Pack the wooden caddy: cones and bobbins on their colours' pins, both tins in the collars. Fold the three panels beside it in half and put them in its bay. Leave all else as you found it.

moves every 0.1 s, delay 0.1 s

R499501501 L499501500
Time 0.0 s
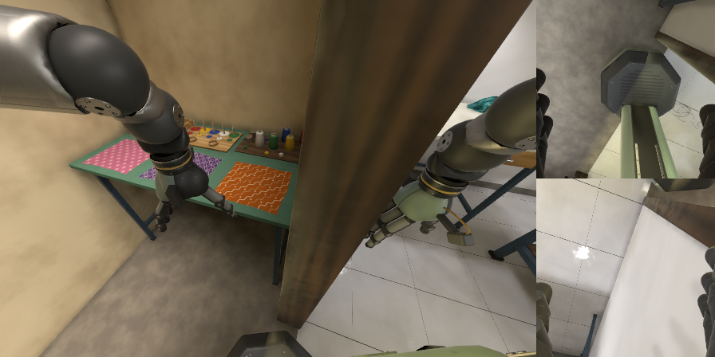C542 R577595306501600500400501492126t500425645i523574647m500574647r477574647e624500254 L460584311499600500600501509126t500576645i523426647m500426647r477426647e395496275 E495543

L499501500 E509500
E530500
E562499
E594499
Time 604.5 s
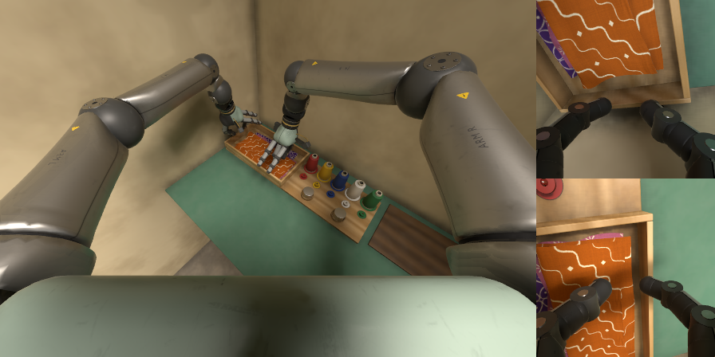C556 R515636365485597483435477427023t500479645i523603629m500520646r477603629e570541322 L467636405508595529412521458024t500522645i523398629m500480647r477398629e425559321 E500556

R500499497501500499500t500496500m500504500 L500499497t500503500m500497500
R501496495502499498500t500493500m500507500e501491499 L500496495502501500500t500507500m500493500e493497500
R502492492504499497500t500490500m500510500 L500492492503502501500t500510500m500490500e485495496
R503489489505499496500t500488500m500511500 L500489490504503501500t500511500m500489500
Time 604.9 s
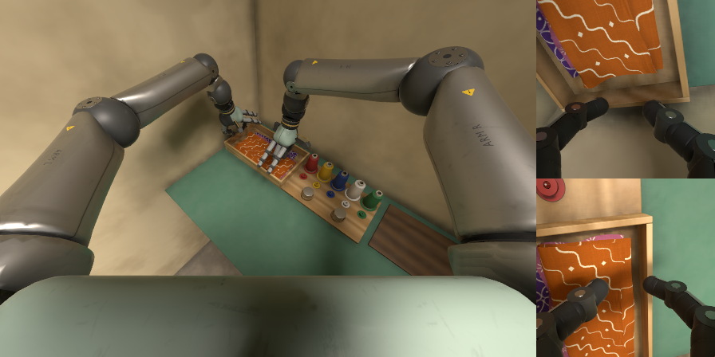C556 R515635364487598485436480426032t500475645i523603629m500524646r477603629e571539322 L467634404508595531411521460032t500525645i523398629m500476647r477398629e423559320 E500556

R505486485507498494500t500488500m500512500 L500486487506503501500t500512500m500488500
R505483481509498493500t500488500m500512500 L500483483507504501500t500512500m500488500
R506482476511498494500t500487500m500512500 L499482478508505502500t500513500m500488500
R507482472512497495500t500487500m500512500 L498482476509505503500t500513500m500488500
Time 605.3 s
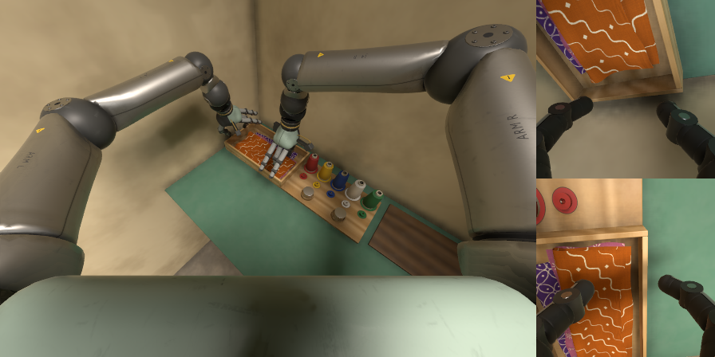C556 R517628357496600497436495423059t500461645i523603629m500538647r477603629e576532320 L467627398508592539408523467059t500538645i523398629m500462647r477398629e413557317 E500556

R507484471513496497500t500487500m500512500 L498485474510505504500t500513500m500488500
R507487471514496499500t500487500m500512500 L497487473510506504500t500513500m500489500
R507489470514496501500t500488500m500512500 L496489472510506504500t500512500m500489500
R507490469513496501500t500487500m500511500e517486490 L496490471510505504500t500512499m500489499
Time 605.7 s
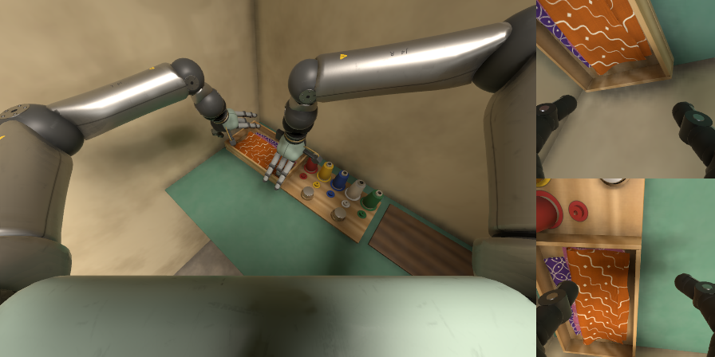C556 R520621346499598518441514421088t500447645i523603629m500553647r477603629e586525316 L465620387507585553405521478087t500553646i523398629m500448647r477398629e400556312 E500556

R507490469513496501500t500487500m500511500 L496491472509505504500t500514499m500488499
R506491472512496500500t500489500m500511500 L496492476507504504500t500513500m500488500
R505493477510496500500t500489500m500511500e500483493 L496494480506503503500t500510500m500488500
R504494482508497500500t500491500m500509500e495479493 L497495485505503502500t500507501m500491500
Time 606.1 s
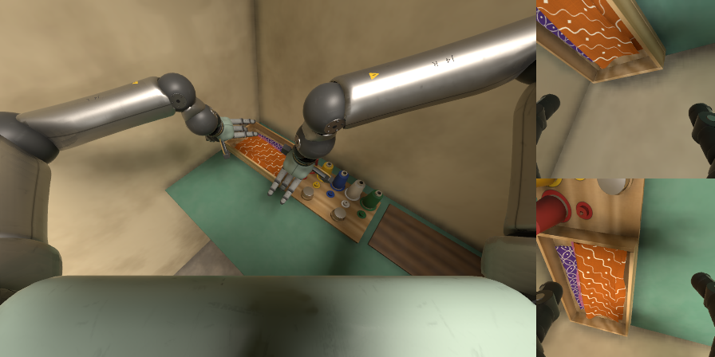C556 R523617334496593537446529421116t500433645i523603629m500567647r477603629e591521313 L463616377506578563402518487117t500568645i523398629m500433647r477398629e391556306 E500556

R503496486505499500500e495484495 L498497489503502502500t500506500
R502498491503499500500t500496500m500502500 L499498493502501501500t500505499
R502500496 L501499496t500503499
R501500498
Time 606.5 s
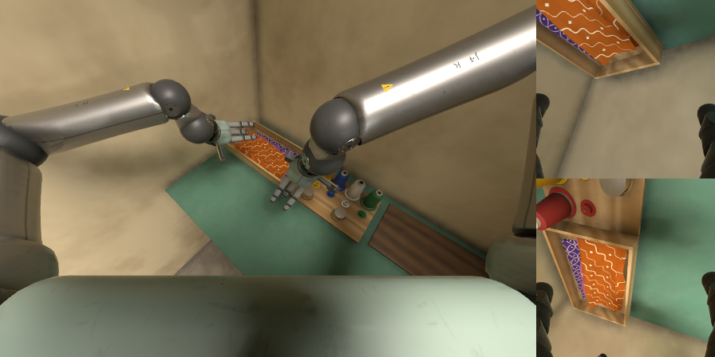C556 R524614329495590543448535422126t500425645i523603629m500574647r477603629e590514310 L463614373507575566402517491126t500574645i523398629m500426646r477398629e388556304 E500556

hold
hold
hold
hold
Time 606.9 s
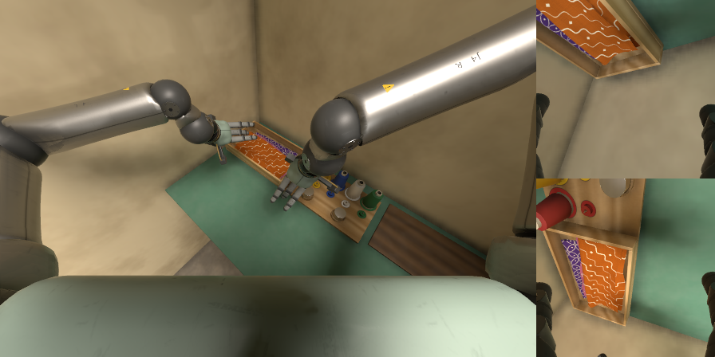C556 R524614329495590543448534422126t500424645i523603629m500574647r477603629e590514310 L463614373507575566402517491126t500576645i523398629m500426646r477398629e388556304 E500556

hold
hold
hold
hold
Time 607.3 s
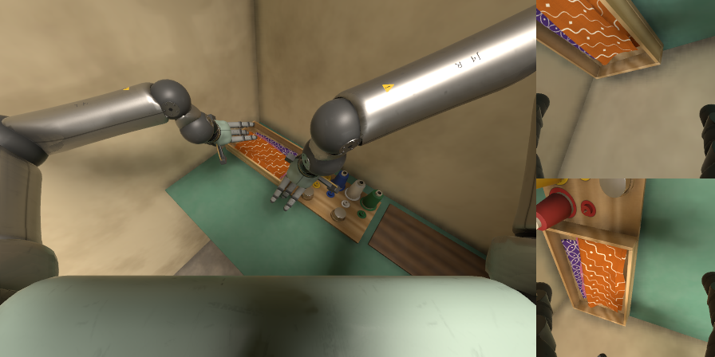C556 R524614329495590543448534422126t500424645i523603629m500574647r477603629e590514310 L463614373506575566402517491126t500576645i523398629m500426646r477398629e388556304 E500556

done
